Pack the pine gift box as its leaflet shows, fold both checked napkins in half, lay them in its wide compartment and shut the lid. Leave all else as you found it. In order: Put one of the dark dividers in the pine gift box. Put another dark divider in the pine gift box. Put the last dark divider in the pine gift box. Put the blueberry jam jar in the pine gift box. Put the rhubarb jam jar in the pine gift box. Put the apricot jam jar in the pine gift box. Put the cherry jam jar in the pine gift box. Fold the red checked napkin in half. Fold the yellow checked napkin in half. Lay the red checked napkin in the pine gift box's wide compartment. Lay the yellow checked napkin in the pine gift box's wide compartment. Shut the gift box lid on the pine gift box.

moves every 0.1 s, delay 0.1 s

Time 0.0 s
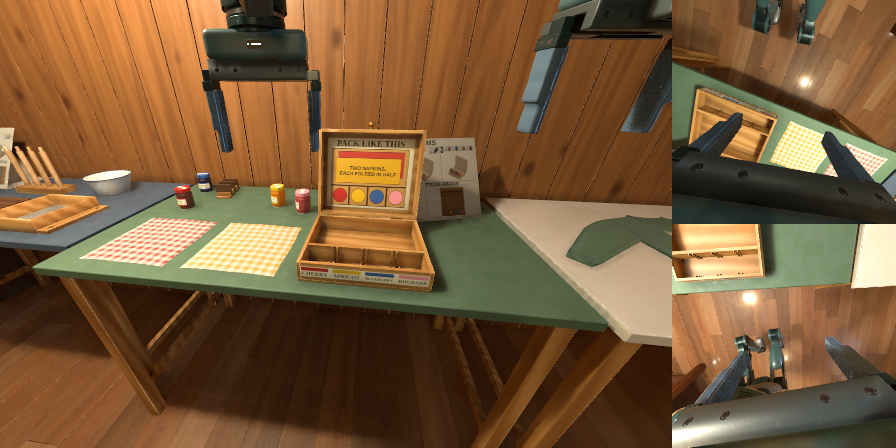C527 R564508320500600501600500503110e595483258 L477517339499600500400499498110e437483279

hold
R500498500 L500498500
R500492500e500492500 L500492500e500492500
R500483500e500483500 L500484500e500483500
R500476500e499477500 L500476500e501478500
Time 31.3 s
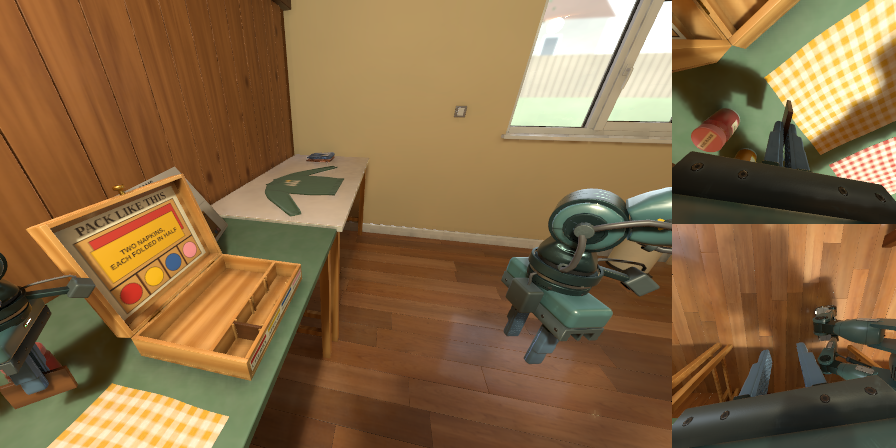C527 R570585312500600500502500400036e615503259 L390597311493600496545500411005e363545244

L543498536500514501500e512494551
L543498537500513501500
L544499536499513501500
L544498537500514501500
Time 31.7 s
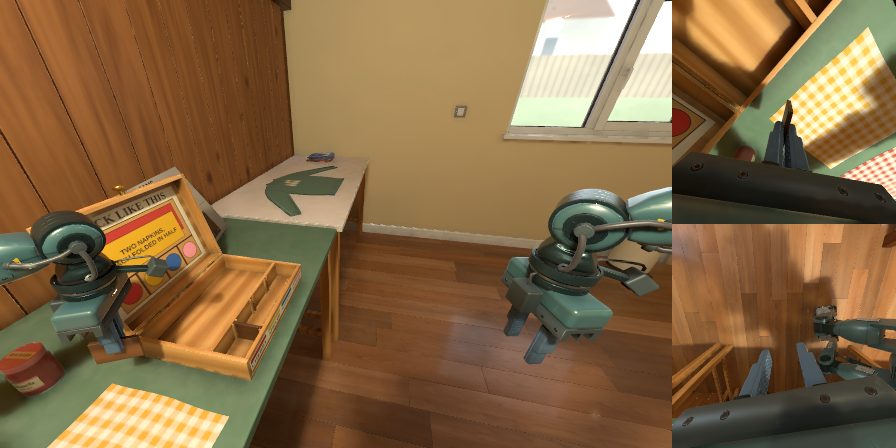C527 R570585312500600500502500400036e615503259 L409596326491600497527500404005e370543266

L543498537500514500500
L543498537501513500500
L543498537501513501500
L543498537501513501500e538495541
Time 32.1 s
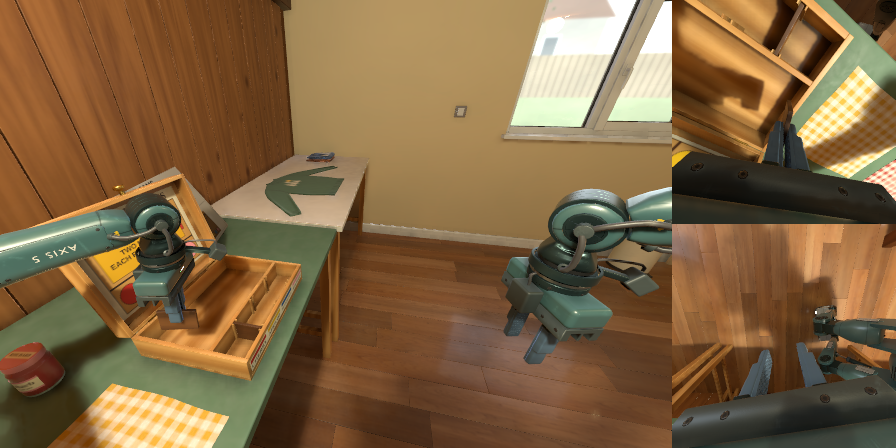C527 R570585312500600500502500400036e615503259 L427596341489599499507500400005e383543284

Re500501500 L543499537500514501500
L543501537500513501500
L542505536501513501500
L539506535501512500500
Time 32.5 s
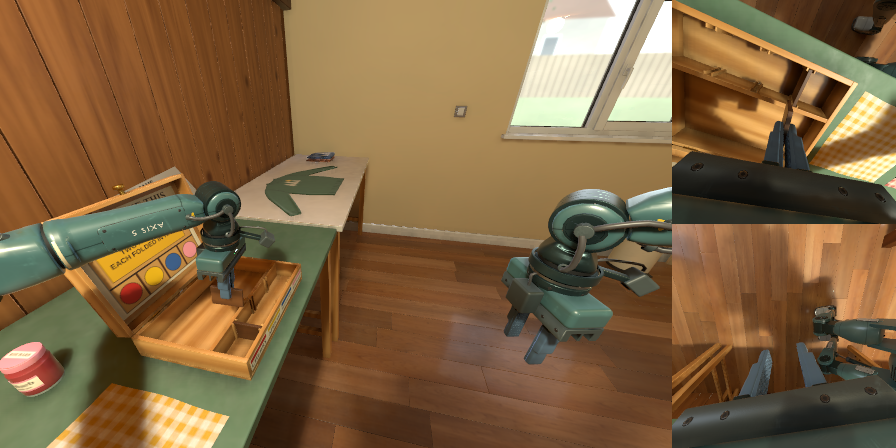C527 R570585312500600500502500400036e615503259 L445596356488599501488499401005e401542299

L531511528501510500500
L522514520501507501500
L511510510
hold
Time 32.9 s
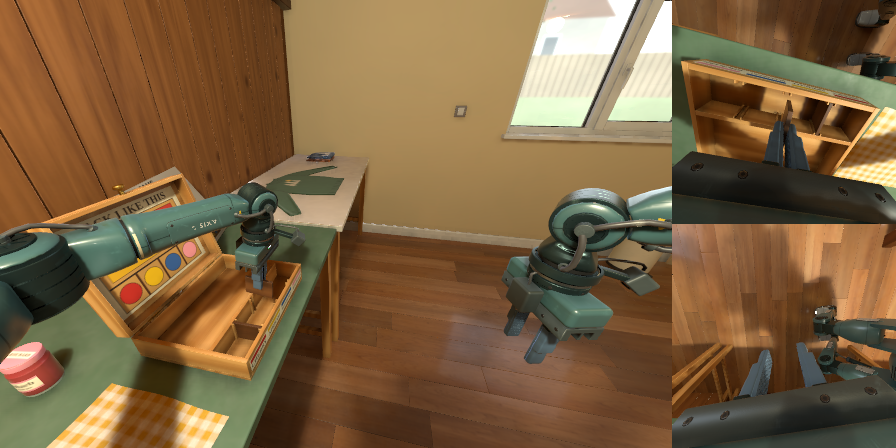C527 R570585312500600500502500400036e615503259 L456600364487599503478500402005e414544305

hold
hold
L500501500
L500503500500500499500
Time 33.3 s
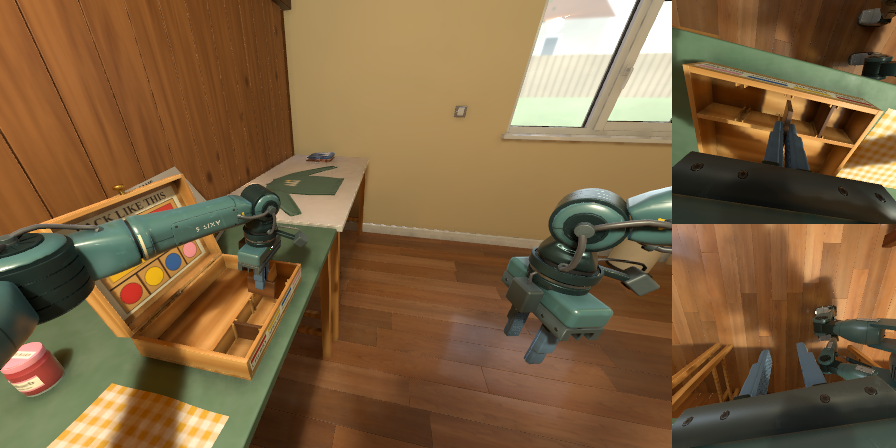C527 R570585312500600500502500400036e615503259 L456600364487599503478500402005e414544305

L500505500
L500506500
L500506499
L500505499
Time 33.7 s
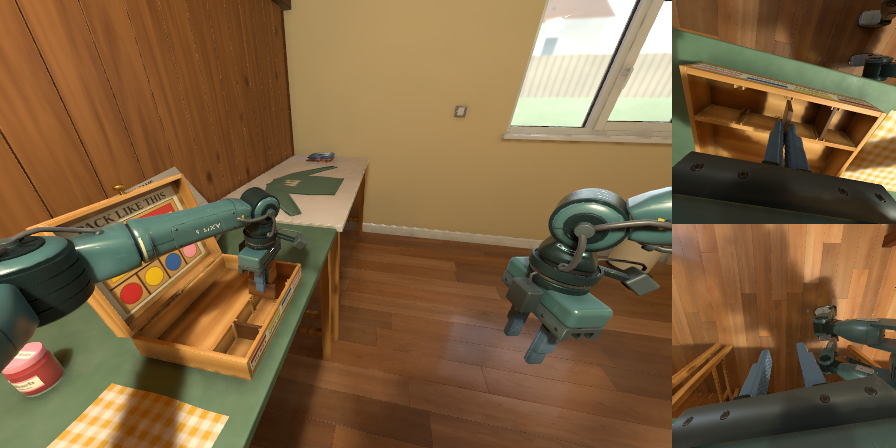C527 R570585312500600500502500400036e615504259 L456603364488599503478500402005e414546305

L500505500
L500504500
L502503500
L502502500500500498500
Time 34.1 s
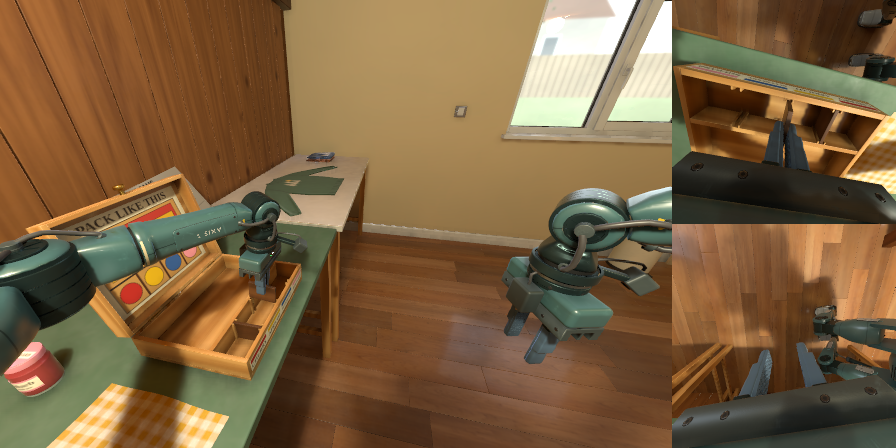C527 R570585312500600500502500400036e616504259 L456604364488599503478500402005e414546305

L501503500500500496500
L500504500500500495500
L499505500499500495500
L499506500499500495500
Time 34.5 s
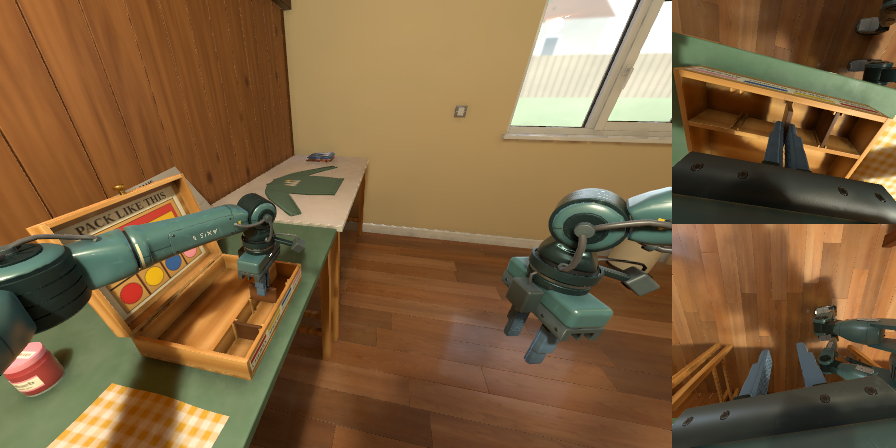C527 R570585312500600500502500400036e616503259 L456606364494600502478501402005e412548304

L499506500499500495500
L499505500499501495500
L499504500499500496500
L500503500
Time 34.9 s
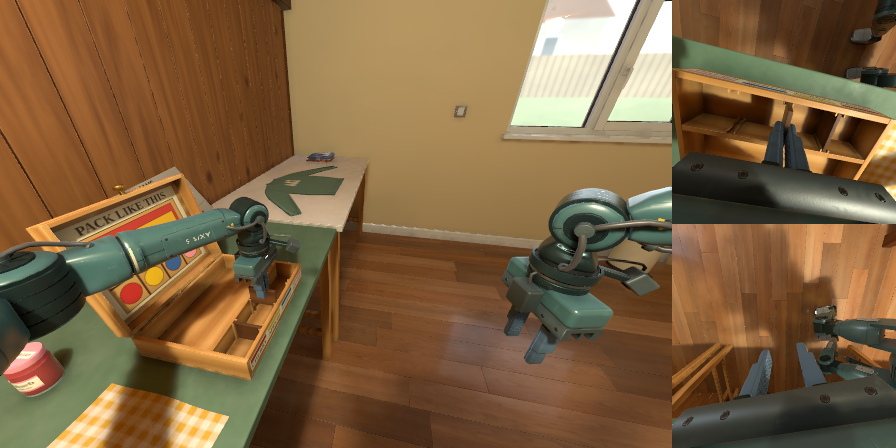C527 R570585312500600500502500400036e616504259 L455608364501600501478501403005e410550303

hold
hold
L500510500
L500520500
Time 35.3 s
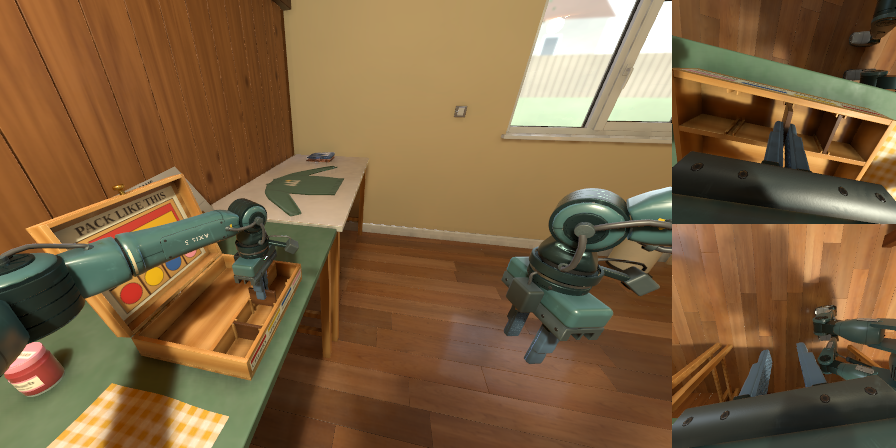C527 R570585312500600500502500400036e616504259 L455609364501600501478501402005e410551303

L500523500
L500517500500500500519
L500509500
hold
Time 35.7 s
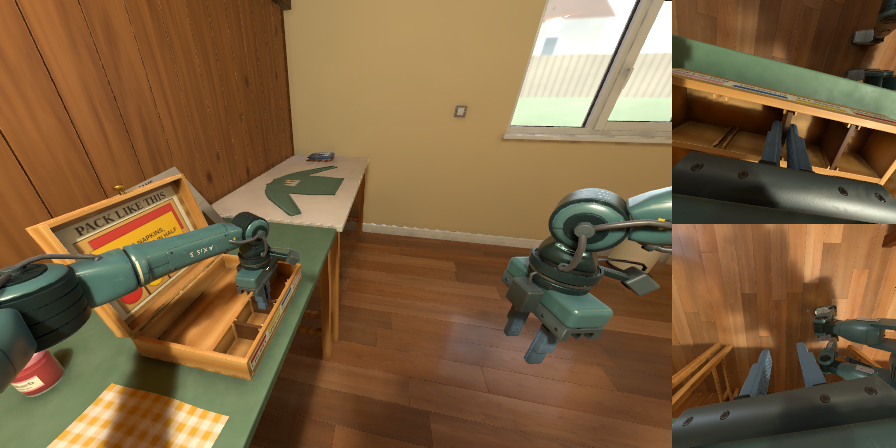C527 R570585312500600500502500400036e615503259 L455617364501600501478501402014e411554303

hold
hold
hold
hold
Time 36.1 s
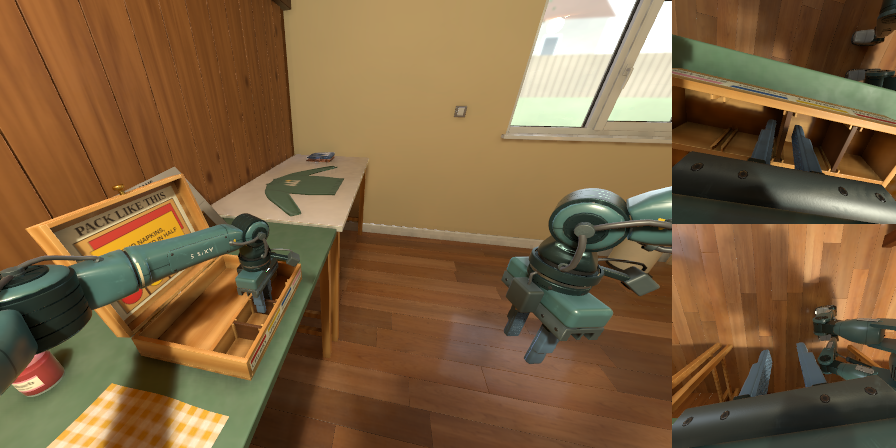C527 R570585312500600500502500400036e616503259 L455617364501600501478501402024e411554303

hold
L500488500
L498476498500500500507
L486471489500497500500
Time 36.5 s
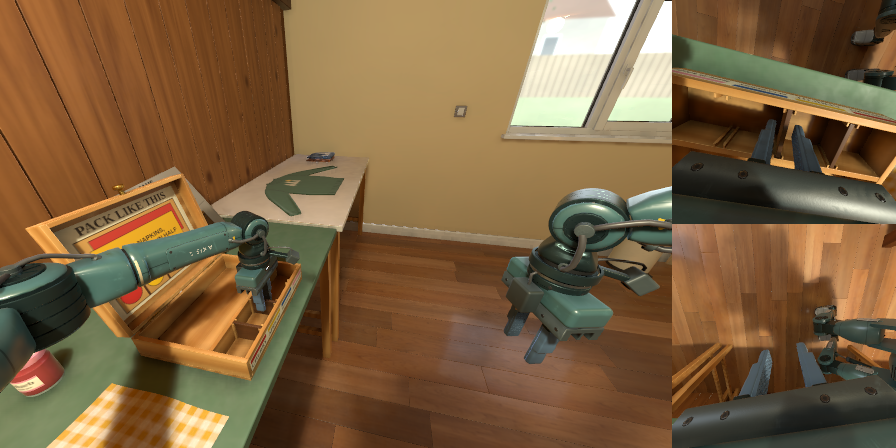C527 R570585312500600500502500400036e615503259 L455612364501600501478501402029e410552303

L473475478500493500500e466485484
L462483469500490500500e455488474
L458490466500489500500
L457496464500489500500
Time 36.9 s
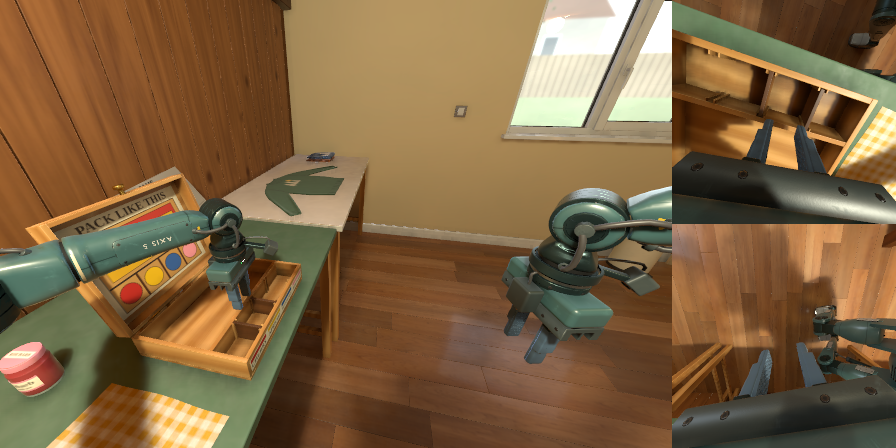C527 R570585312500600500502500400036e616504259 L443605355501600502488502401031e398548297

L457497465500489500500
L456499464500489500500
L456500464500489500500
L456501465501489500500
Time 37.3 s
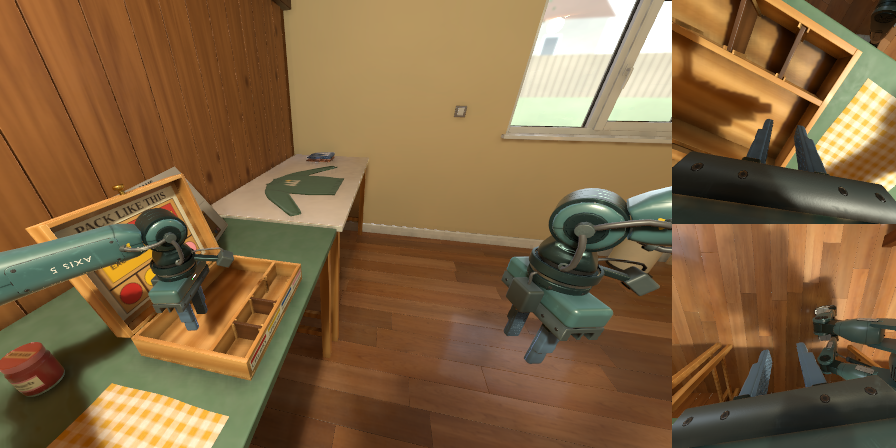C527 R570585312500600500502500400036e616504259 L423604339500600503506503400031e377547277

L456500466501489500500
L456501466500489500500
L456501465500489500500
L456501465500489501500
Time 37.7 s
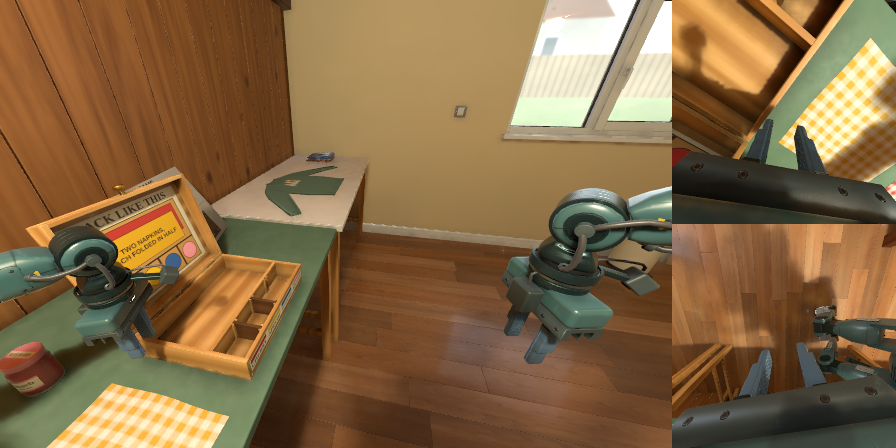C527 R570585312500600500502500400036e616504259 L406604327500600504520504402031e368547262

L455501466500489501500
L456502466500489500500
L456502465501489500500
L456501465501488501500
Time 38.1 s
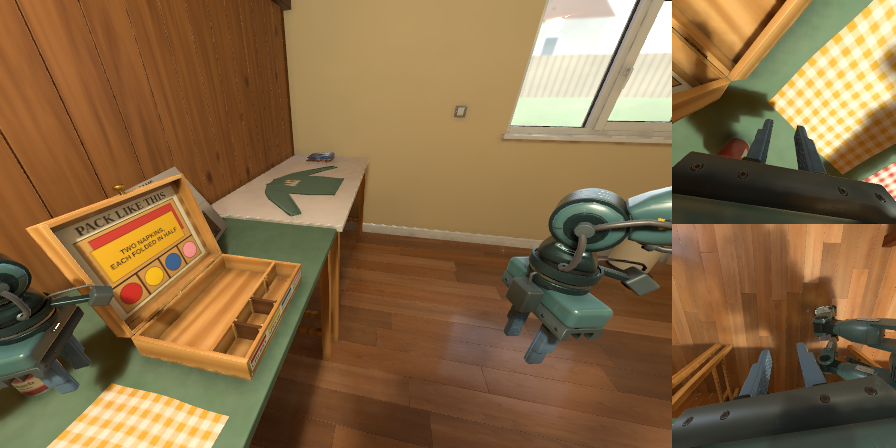C527 R570585312500600500502500400036e616504259 L385605311499600505537505407031e363545236

L456501464500488501500
L457501464500487501500e503497457
L457501463501487501500e505500458
L458500463501486501500
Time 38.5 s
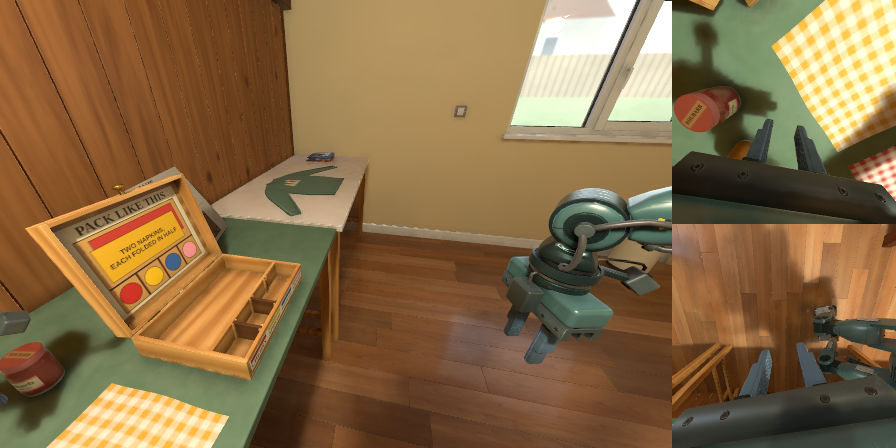C527 R570585312500600500502500400036e616503259 L369605298497600506552507415031e363544222

L458499463501486501500
L458499463500486501500
L458499463500486501500
L457499463500485501500e510500475
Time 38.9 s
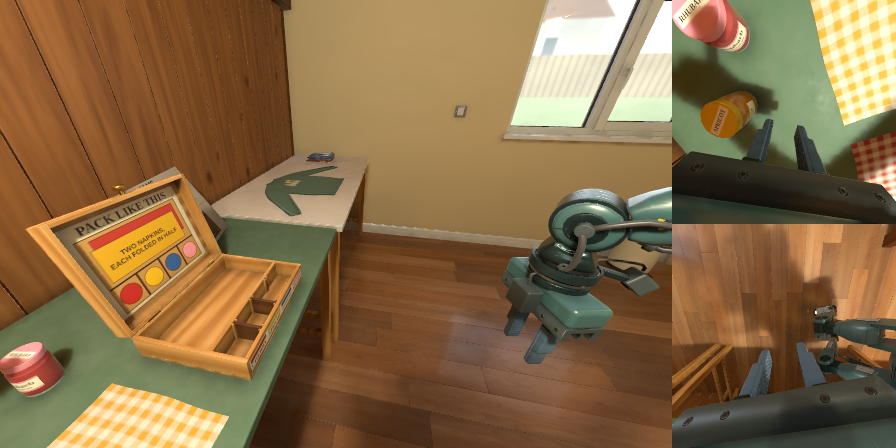C527 R570585312500600500502500400036e616504259 L349605281494600506569508428031e368543204

L456499464501485501500e509503479
L456499465501485501500
L455499466500485501500
L454499467500484501500
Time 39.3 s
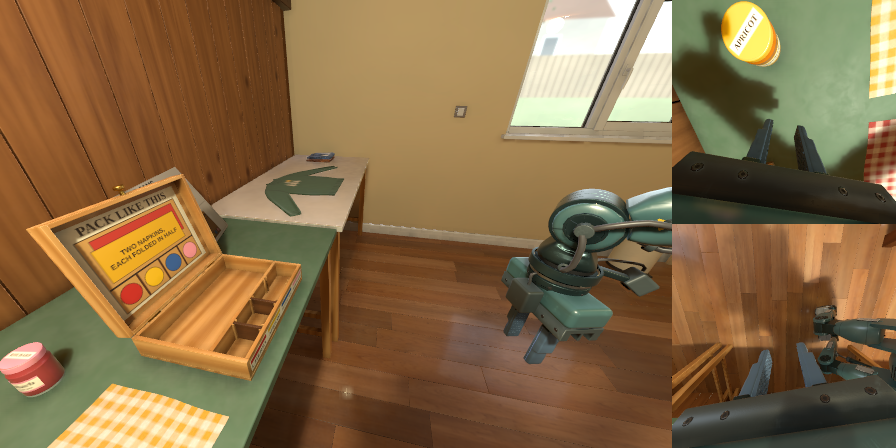C527 R570585312500600500502500400036e616504259 L330604266492600506583510445031e371543197

L454499468500484501500e499502501
L453499469500485502500e497503505
L453499470500485502500e496502508
L453499470500485502500e494502512
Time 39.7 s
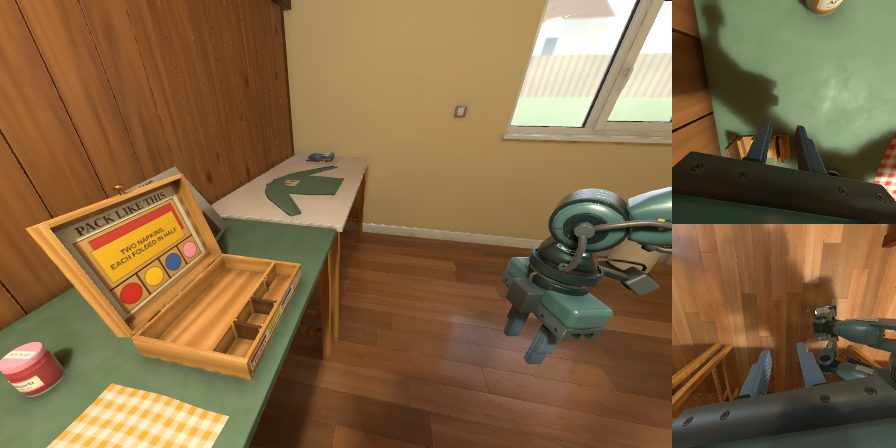C527 R570585312500600500502500400036e616503259 L310604253490599504593511465031e370544198

L454499471500485501500
L457499473500487501500
L461499475500488501500
L466499479499489501500
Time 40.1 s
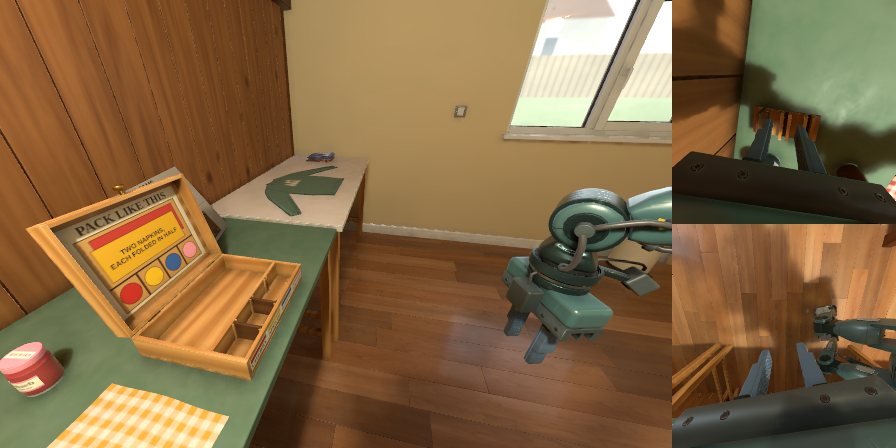C527 R570585312500600500502500400036e616503259 L294604243489599503598511482031e367544204

L473499484499492501500
L485500491499496501500
L495500497500498501500
hold
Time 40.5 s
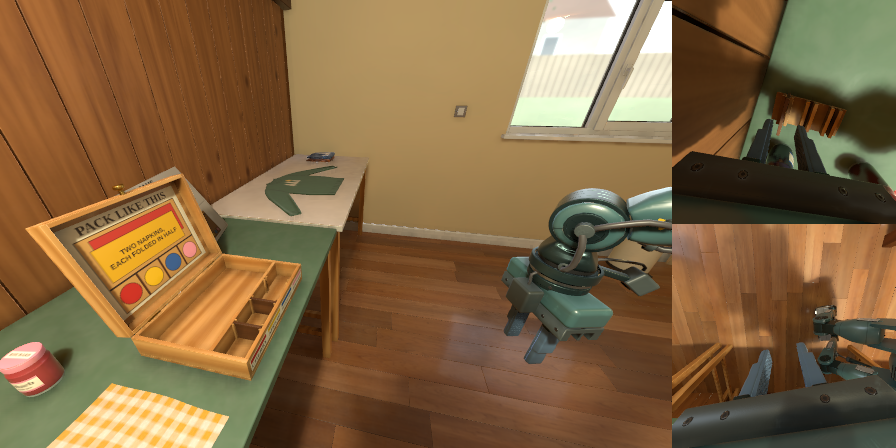C527 R570585312500600500502500400036e616504259 L285603237488599501599512492031e364545215

hold
hold
hold
L500509500500501500500
L500518499500502500500
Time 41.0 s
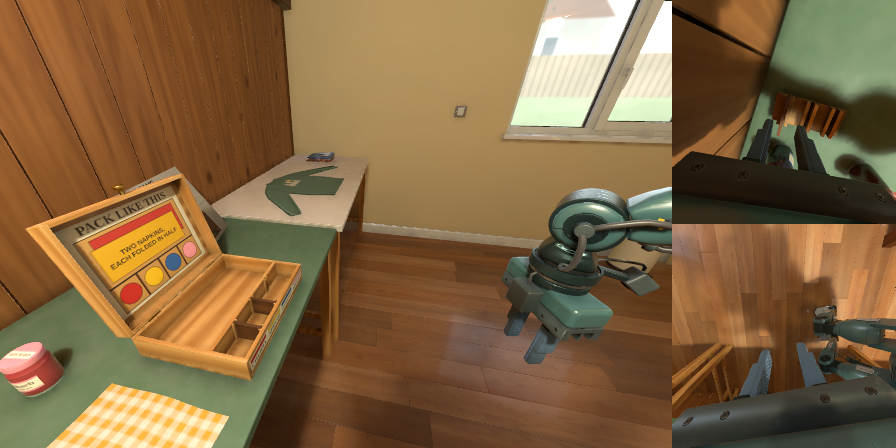C527 R570585312500600500502500400036e615503259 L285604237488599501599512492031e364545215

L500525500500503500500
L499526500
L498522500
L498517500
